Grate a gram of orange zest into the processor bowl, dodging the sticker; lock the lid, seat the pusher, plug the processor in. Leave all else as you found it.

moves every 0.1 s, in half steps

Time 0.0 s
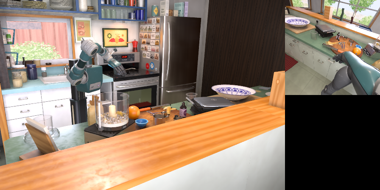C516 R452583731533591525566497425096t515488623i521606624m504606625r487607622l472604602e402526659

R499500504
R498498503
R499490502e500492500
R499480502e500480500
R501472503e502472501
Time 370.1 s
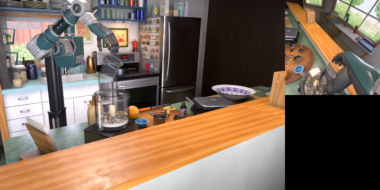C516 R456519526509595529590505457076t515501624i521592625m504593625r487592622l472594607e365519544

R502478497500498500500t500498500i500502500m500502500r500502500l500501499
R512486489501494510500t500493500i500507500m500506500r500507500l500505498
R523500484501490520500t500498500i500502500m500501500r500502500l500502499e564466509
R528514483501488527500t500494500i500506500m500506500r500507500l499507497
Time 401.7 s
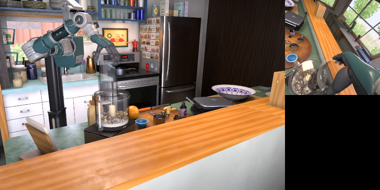C516 R454533524502600506597500474096t515486622i522604625m504597626r488597622l472597606e358522544

hold
hold
hold
hold
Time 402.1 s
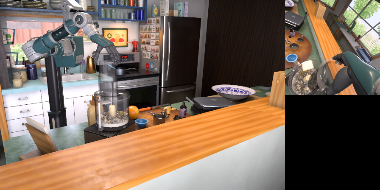C516 R454533524502600506597500474096t515486622i522604625m504597626r488597622l472597606e358522544

hold
hold
hold
R498516503
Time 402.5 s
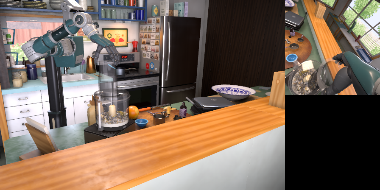C516 R454533524502600506597500474096t515486622i522604625m504597626r488597622l472597606e358522544

R498534503
R496542502
R496540502
R498536503
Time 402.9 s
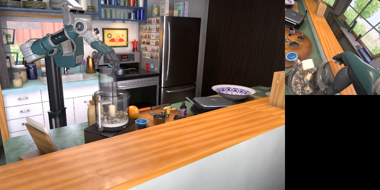C516 R454541524502600506597500474096t515486622i522604625m504597626r488597622l472597606e355523544

R498530503
R498524503
R498516503
hold
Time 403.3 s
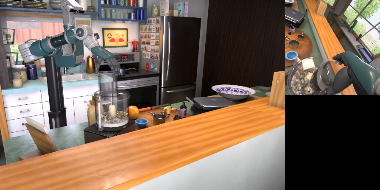C516 R455547524502600506597499474096t515486622i522604625m504598626r488597622l472597606e353524544

R496504502
R496504502
hold
hold
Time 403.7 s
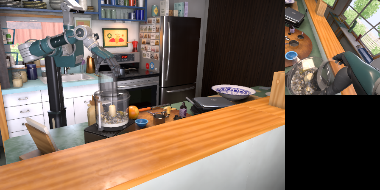C516 R454547524503600506597499474096t515486622i522604625m504598626r488597622l472597606e353524544

hold
hold
hold
hold
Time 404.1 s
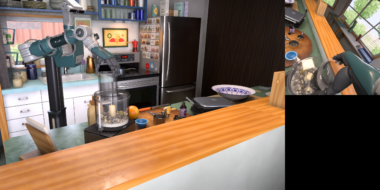C516 R454547524503600506597499474096t515486622i522604625m504598626r488597622l472597606e353524544

hold
hold
hold
hold
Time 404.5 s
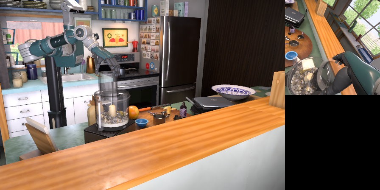C516 R454547524503600506597499474096t515486622i522604625m504598626r488597622l472597606e353524544

hold
hold
hold
hold
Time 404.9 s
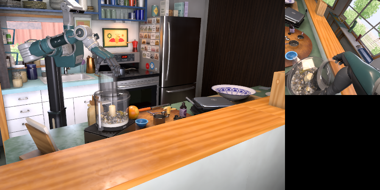C516 R454547524503600506597499474096t515486622i522604625m504598626r488597622l472597606e353524544

hold
hold
hold
hold
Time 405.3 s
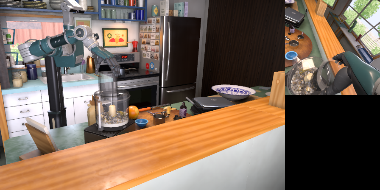C516 R454547524503600506597499474096t515486622i522604625m504598626r488597622l472597606e353524544

hold
hold
hold
hold
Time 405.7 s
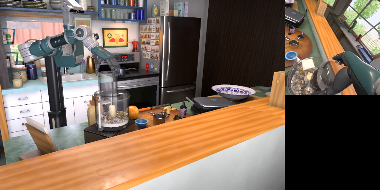C516 R454547524503600506597499474096t515486622i522604625m504598626r488597622l472597606e353524544

hold
hold
hold
hold
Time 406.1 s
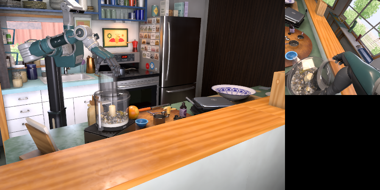C516 R454547524503600506597499474096t515486622i522604625m504598626r488597622l472597606e353524544

hold
hold
hold
hold
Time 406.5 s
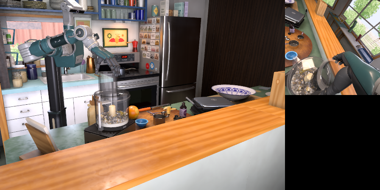C516 R454547524503600506597499474096t515486622i522604625m504598626r488597622l472597606e353524544

Rt500506501i499491502m500497500
Rt500501500i500501500m500499500
Rt500499499m500501500r500501500l500501500
Rt499498499i500501500m500501501r500502500
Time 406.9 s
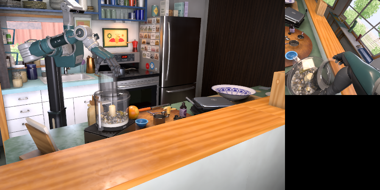C516 R454547524503600506597499474096t516485621i522607624m504599625r488598622l472598605e353524544

Rt499498499i500501500m500502501r500503500l501500500
Rt500498498i500503498m500502500r500504500l500503499
Rt500497498m500503499
Rt500498499r500502500l500502499
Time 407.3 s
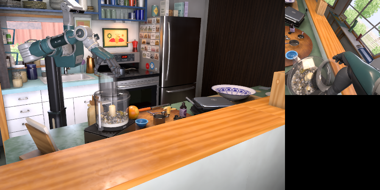C516 R454548524502600506597499474096t515482619i522606624m504602626r488602622l472600604e353524544

Rt500496498i500508496m500508497r500508498l500504498
Rt500492496i499510494m500511494r500514494l500509495
Rt501489494i499516490m500514492r500516492l501512492
Rt499493496m500511494l500512490
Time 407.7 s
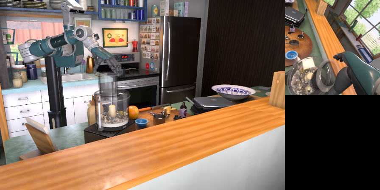C516 R454548524502600506597499474096t516474616i521614621m504614620r488615616l472608600e353524544

Ri500508493m500509495r500508494
Rt499500499
Rr500503498
hold
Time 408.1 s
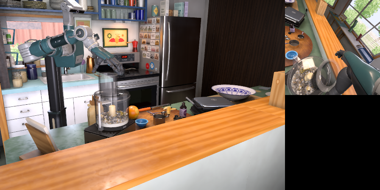C516 R454548524502600506597499474096t515471613i521622614m504623615r488623611l472614595e353524544

hold
hold
hold
Rl499503497
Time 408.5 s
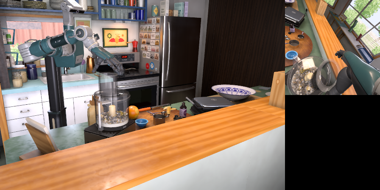C516 R454548524502600506597499474096t515471613i521622614m504623615r487623611l472614595e353524544

hold
hold
hold
hold
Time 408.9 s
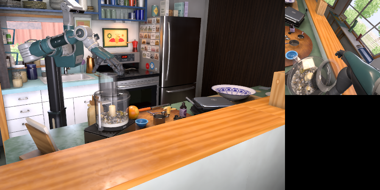C516 R454548524502600506597499474096t515471613i521622614m504623615r487623611l472614595e353524544

hold
hold
Rl499503497
hold
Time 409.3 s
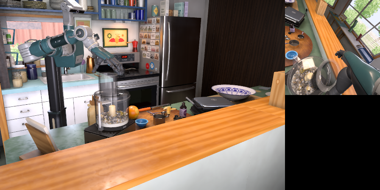C516 R454548524502600506597499474096t515471613i521622614m504623615r487623611l472614595e353524544

hold
hold
hold
hold
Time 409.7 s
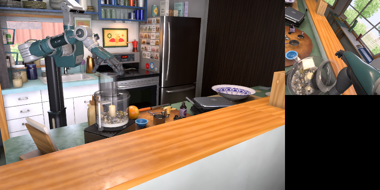C516 R454548524502600506597499474096t515471613i521622614m504623615r487623611l472614595e353524544

hold
hold
hold
Rl499503497
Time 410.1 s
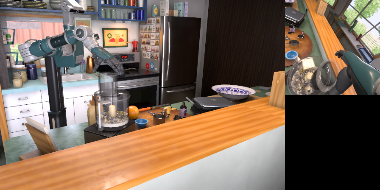C516 R454548524502600506597499474096t515471613i521622614m504623615r487623611l472615595e353524544

hold
hold
hold
hold
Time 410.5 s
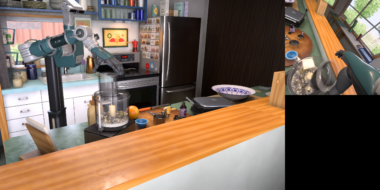C516 R454548524502600506597499474096t515471613i521622614m504623615r487623611l472615594e353524544

Rl500503497
hold
Rl499503497
Rl499503497
